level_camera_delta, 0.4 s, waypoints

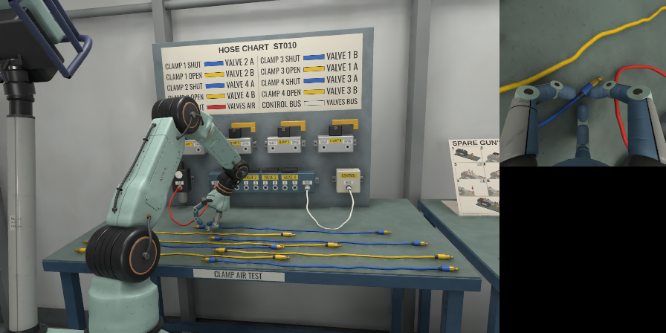R -185 456 1206, -50 87 3, -39 -25 88, 24, tips 0 -20 132, 18 10 133, -17 10 132. Base. Camera 463, -1 19 98, 100 4 0

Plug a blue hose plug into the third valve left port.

R500505500500500500491t500505500i495497500m504497500 B500500500
